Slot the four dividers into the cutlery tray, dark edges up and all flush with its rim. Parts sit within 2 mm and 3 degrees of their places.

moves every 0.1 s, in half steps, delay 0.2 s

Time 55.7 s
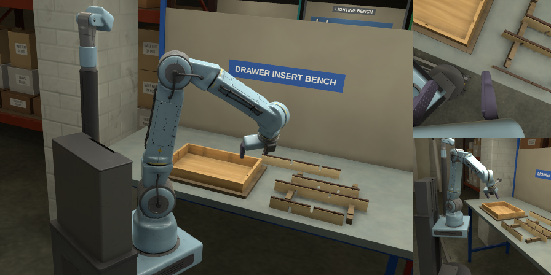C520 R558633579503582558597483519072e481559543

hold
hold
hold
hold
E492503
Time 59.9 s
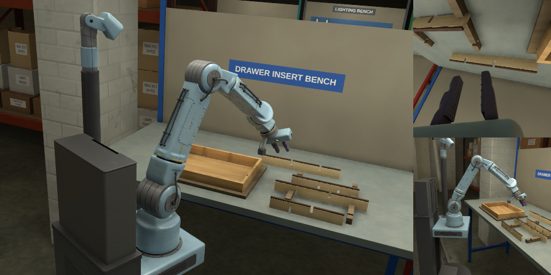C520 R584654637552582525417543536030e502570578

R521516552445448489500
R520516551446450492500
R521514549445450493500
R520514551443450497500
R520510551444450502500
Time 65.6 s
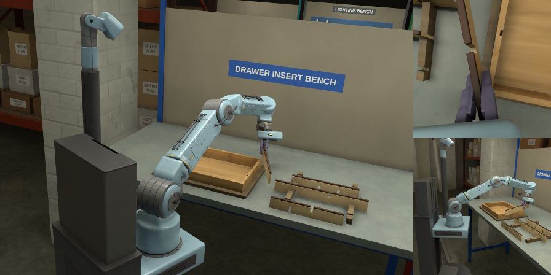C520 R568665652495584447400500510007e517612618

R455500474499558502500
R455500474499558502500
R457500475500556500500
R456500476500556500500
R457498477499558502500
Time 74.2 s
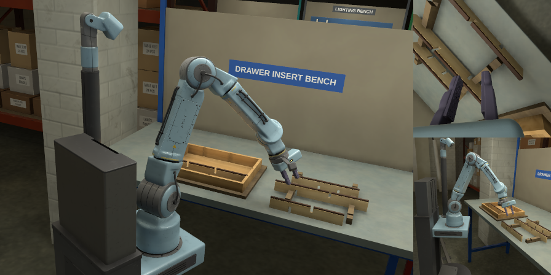C520 R585661579548588496426537445031e497566570

R538500460457460504500
R532504466463466505500
R524512473471474505500
R514524485482484503500
R506532494
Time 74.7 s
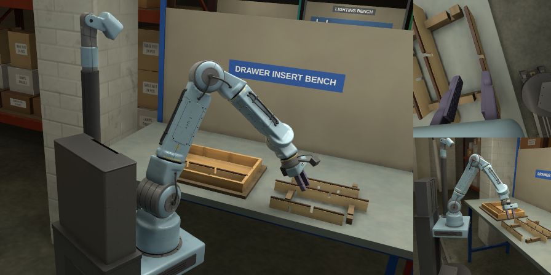C520 R596661568551584481454508411031e505569573

R501524498
R498508499
hold
hold
hold
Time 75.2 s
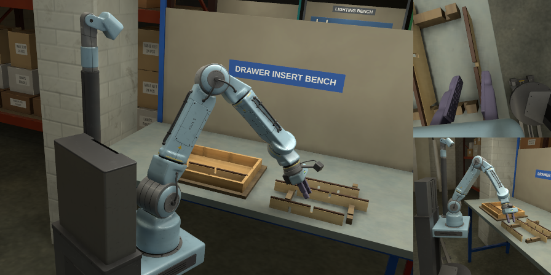C520 R598667566552583478461500408031e509572577

R501510506
R502522508
R500534507
R501540503500500500493
R501552503
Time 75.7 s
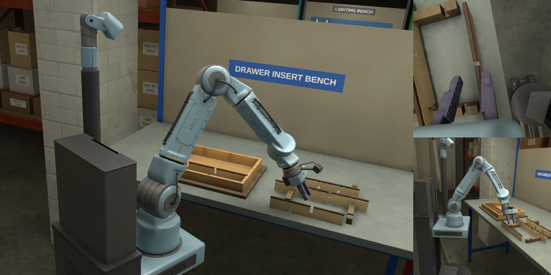C520 R598670567552583478461500408031e510573578

R501556503500500500488
R501544503
R502530504501498498494
R501516506
R501506506500500500500
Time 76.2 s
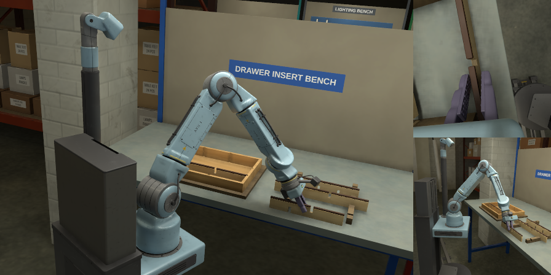C520 R598682568552583478461500408015e516580586

R502500504
hold
R500500500
R500500500500500500488
hold
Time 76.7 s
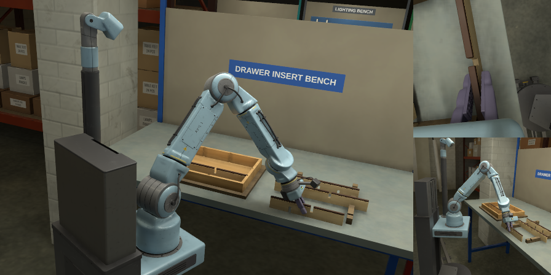C520 R599684569552583478461500408012e517581587

hold
hold
hold
hold
R498478499
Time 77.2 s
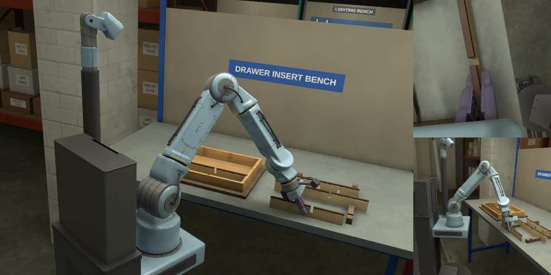C520 R599684569552583478461500408008e517581587

R498454499
R496428502e461462465
R491416511500494500500e449458460
R463434536500482500500
R433462559500470500500
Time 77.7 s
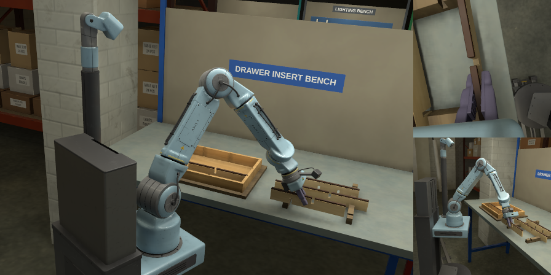C520 R598672569552583479462501408007e512576583

R418486576500462500500
R415496576500462500500
R414500578499460502500
R413502580499460502500
R413500577502460501500
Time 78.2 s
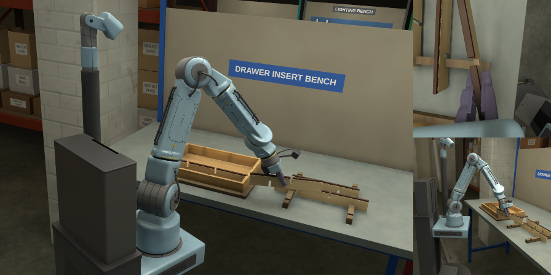C520 R581665584556582494488501401007e494567576

R412500579502460501500
R413500577500460500500
R412502579500460500500
R412500579500460500500
R412498579500460500500
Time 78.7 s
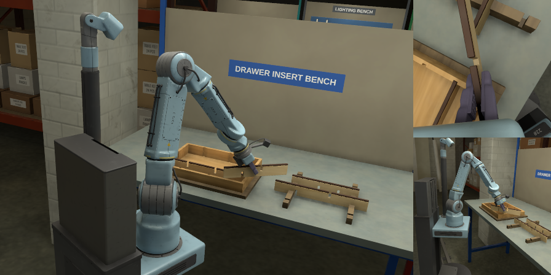C520 R555665608554583517530500404007e479564572

R412500579500460500500
R410500578500460500500
R410500578500460500500
R409500579500458500500
R409500579501458503500
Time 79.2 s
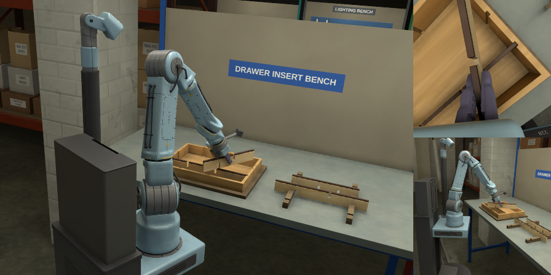C520 R530665629544582535562500422007e471563570

R411498576501460503500
R417500570500464500500
R425502566500468500500
R437502554500472500500
R452502541502478501500
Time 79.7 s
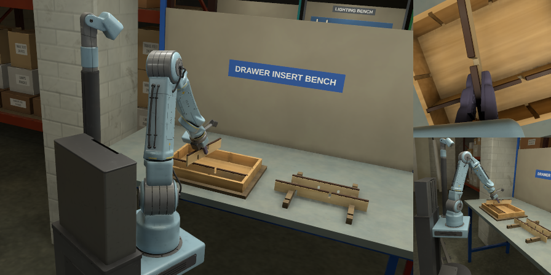C520 R506665649529583548586499449007e471563572

R473512523502488501500
R492520509
R500514500500498500500
R501506498
hold
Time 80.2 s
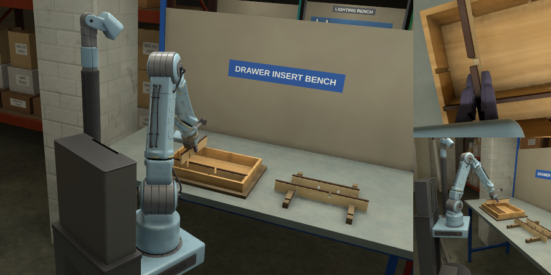C520 R498667657522583552592500461007e470565577

hold
hold
R497504501
R494506501
R496508502
R500508500
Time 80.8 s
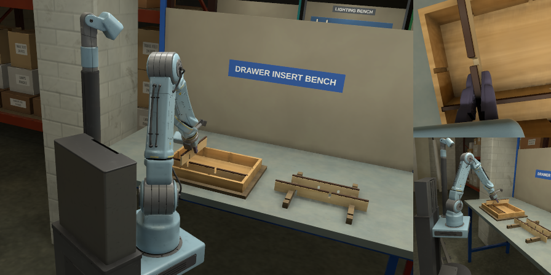C520 R498668657522583552592500462007e470565578

R500508500
R500506500
R500508500
R500510500
hold
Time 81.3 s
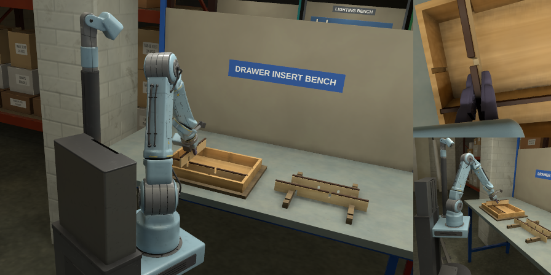C520 R497670657522583552592500462007e468566580

hold
hold
R500512500
R500524500
R500532500
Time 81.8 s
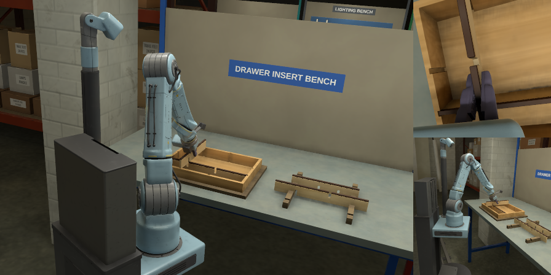C520 R497672657521583552592500462007e466567582

R500530500
R500530500
R500526500
R500518500
R500512500
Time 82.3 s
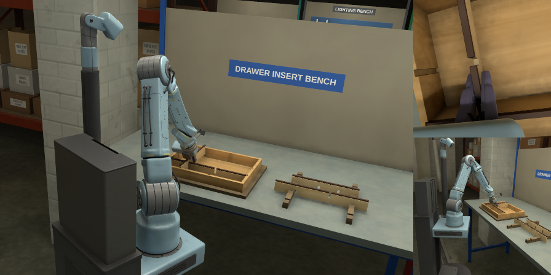C520 R497679657521583552592500462007e460571590

hold
hold
R500500500
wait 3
R500500500500500500512
hold
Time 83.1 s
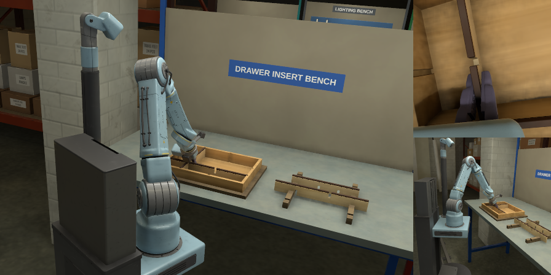C520 R497682657521583552592500462007e458573592

hold
hold
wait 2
R504498498500500500504
R507492497
R505472496
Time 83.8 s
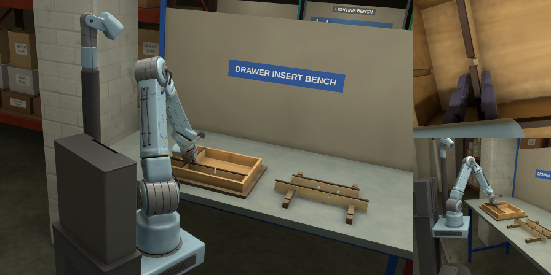C520 R497682657521583552592500462020e458573592

R501450498
R504436498502502501500
R508432498
R513432494501504498506
R539448480504514498500
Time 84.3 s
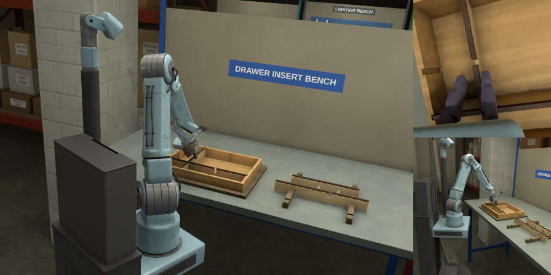C520 R498673656522582553592500461024e466567583

R567470467507524497500
R580486461507528497500
R577494461507528497500
R580498461507528497500
R586498458507532497500
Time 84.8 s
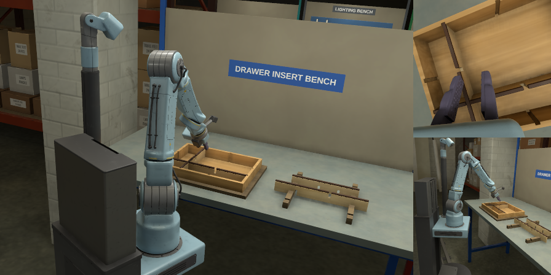C520 R511661650531580552585501448030e471563571

R599498449508536498500
R606500446509536501500
R608500446508536503500
R606498446506536502500
R598498447505534503500
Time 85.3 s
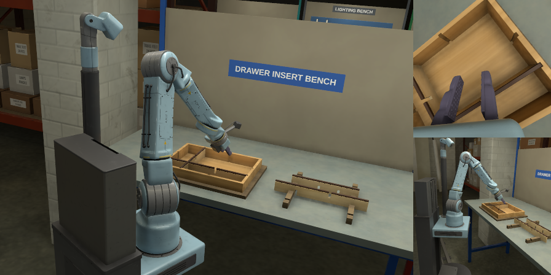C520 R536661638547576545566505425030e468565576

R591500451505532503500
R583500456504528505500
R570500464502524504500
R574498459502526504500
R570500462500526504500e552504489
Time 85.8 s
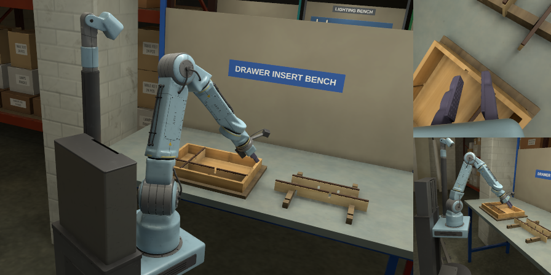C520 R561661625556576533540510409030e482566577

R569498463500526504500e548508492
R580500456498530506500e555512495
R593500448498534506500e563516498
R600500443496538507500
R600500443493540507500
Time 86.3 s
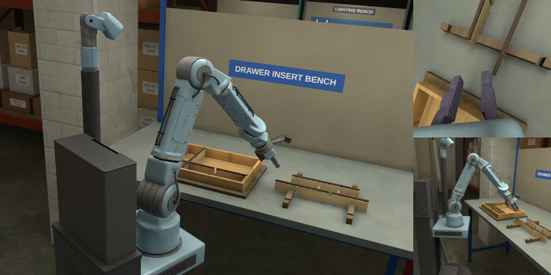C520 R581660614559578519515512402030e497567574

R600500443491540506500
R597498446492538505500
R583498451491536504500
R572500458489532502500
R545512474492520502500
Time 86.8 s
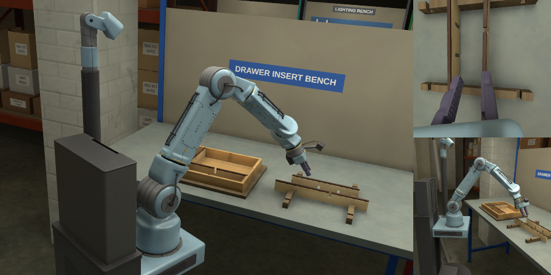C520 R606661600557582495482507402030e515575577

R523524486496510500500
R508522495
hold
hold
hold
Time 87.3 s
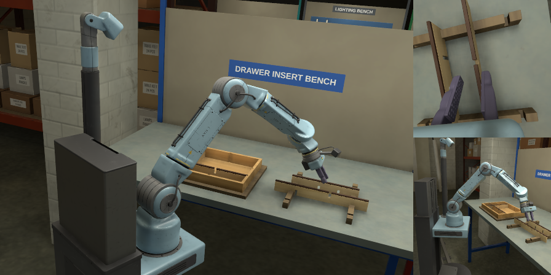C520 R620664592552583479462500407030e524583581

R500500500
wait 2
R501508503
R504520505
R504532505
R502540504500500500494
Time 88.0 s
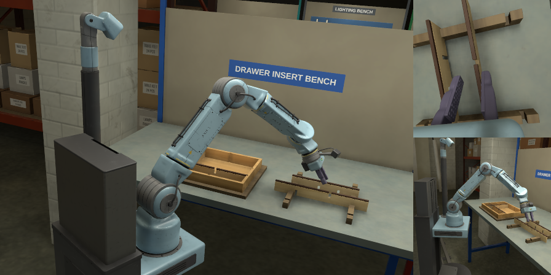C520 R620665592553582479462500407030e525583582

R501552503
R501558503500500500488
R501548503
R501532506500500500495
R503516507
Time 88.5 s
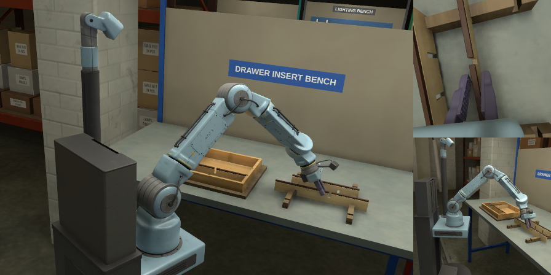C520 R620678593552583479462500407017e528588586

R503506507
hold
hold
R500500500500500500488
hold
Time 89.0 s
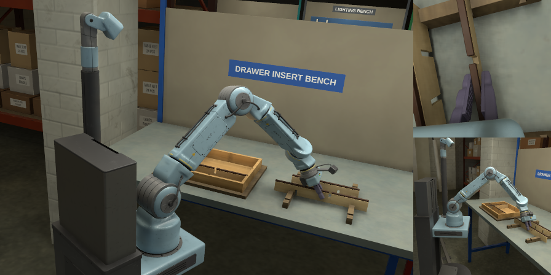C520 R621682594552582479462500407012e530591588

hold
hold
hold
hold
R500480500
R499458502e483480489
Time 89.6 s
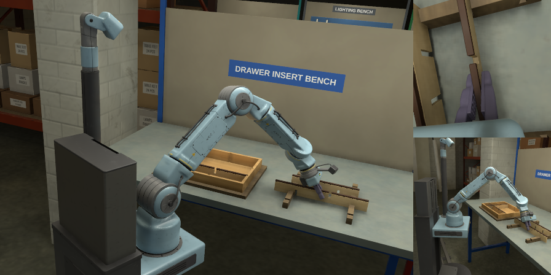C520 R621681594552582479462500407008e530591588

R493432503e473468483
R482420510e464462479
R452438526e449462494
R421470545e435466513
R407490557500500500500e430472524
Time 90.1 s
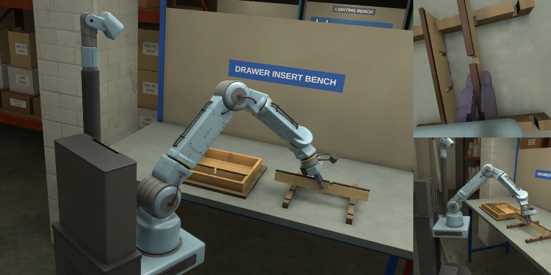C520 R619669595553582479462500407008e525585585

R403496554
R402500556
R402500556
R403500554
R405498556
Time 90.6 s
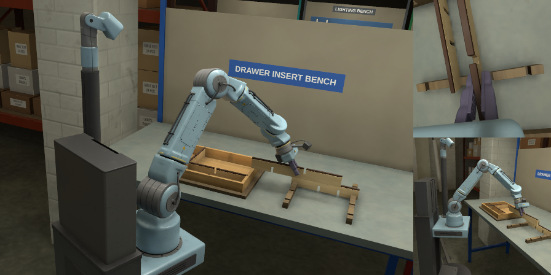C520 R595665609553582479463501407008e507578589

R404500557
R403500554
R403500554
R404498557500502500500e445498515
R403498559
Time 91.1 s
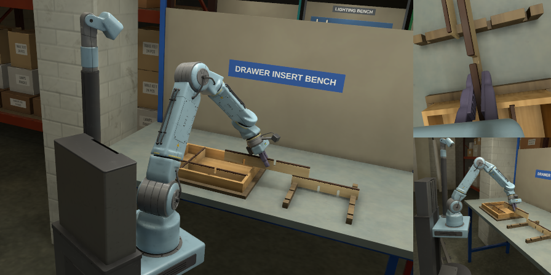C520 R569665624553582479462500407008e491574592

R401500558
R403500554
R405500556
R413500551
R423500546
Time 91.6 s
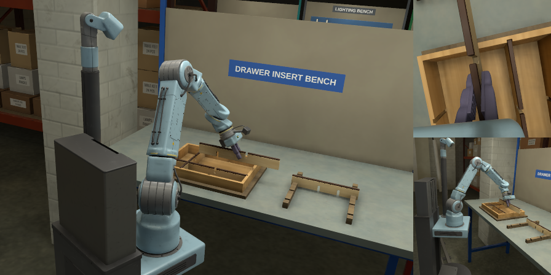C520 R542664639552582479462501408008e478574596

R436500537
R451504528
R473512516
R491520506
R500516500
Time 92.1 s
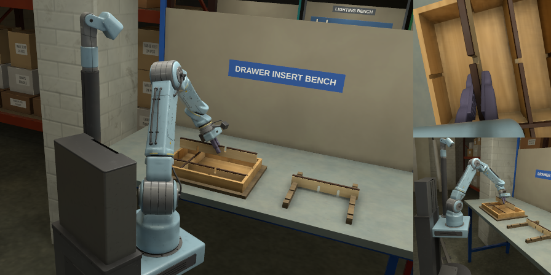C520 R523665650552582479462500408008e470576599

hold
hold
hold
R499506502
R498510503
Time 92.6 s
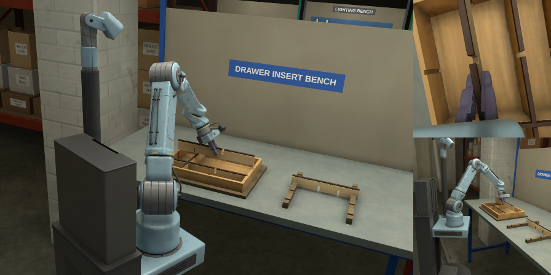C520 R522668651552583479462500408008e470577601

R499512502
R500508500
R500508500
R499508502
R500508500
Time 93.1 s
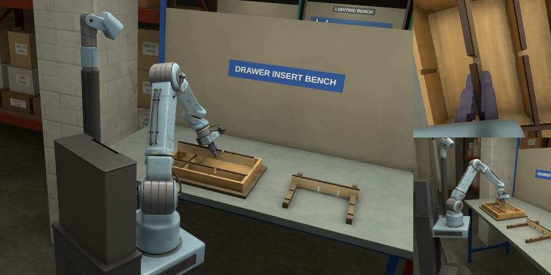C520 R521670652552583479462500408008e469578602

R500508500
R500506500502500501500
hold
hold
hold
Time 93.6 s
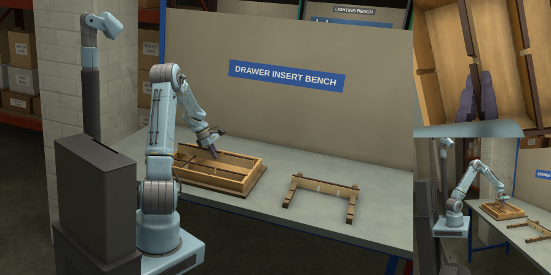C520 R521672652552583479462501408008e470579603

R500512500e492508509
R500524500
R499530502
R500530500
R500530500
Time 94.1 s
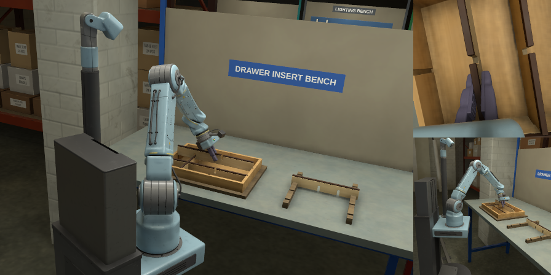C520 R521675652552583479462501408008e469580605

R500526500
R500520500
R500512500
hold
hold
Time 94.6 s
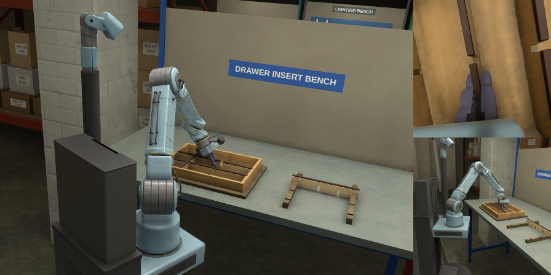C520 R521682652552583479462501408008e469584609

R500502500499500502512
hold
hold
hold
hold
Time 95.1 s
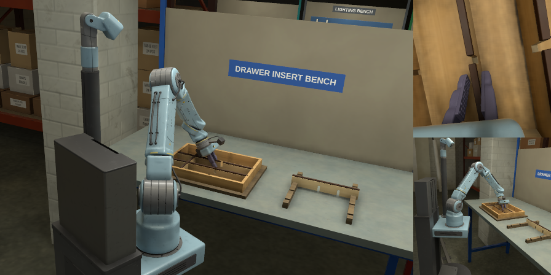C520 R521682652552583479462500408020e469584609

hold
R498498496500500500504
R497490493
R499470494
R499448497
R504424498501500498500
R514412497502498497506
